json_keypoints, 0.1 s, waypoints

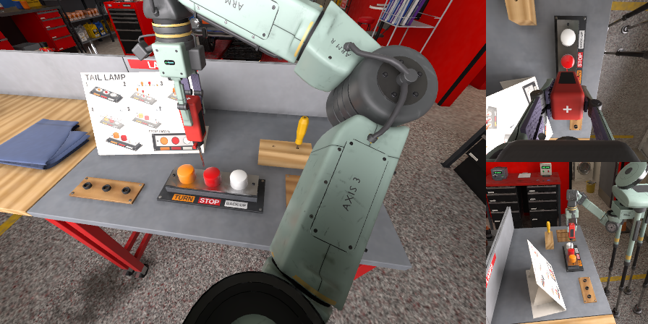R 608 183 284, 0 0 -100, -100 0 0, 41. Base. Head 8 45. Camera 236 11 510, 70 9 -71, 13 -99 0
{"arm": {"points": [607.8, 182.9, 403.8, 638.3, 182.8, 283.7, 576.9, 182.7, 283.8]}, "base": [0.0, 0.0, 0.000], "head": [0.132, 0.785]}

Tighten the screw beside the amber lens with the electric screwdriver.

{"arm": {"points": [608.8, 253.3, 403.8, 630.8, 253.3, 283.7, 585.7, 253.6, 283.9]}, "base": [-0.4, 0.1, 0.000], "head": [0.145, 0.782]}
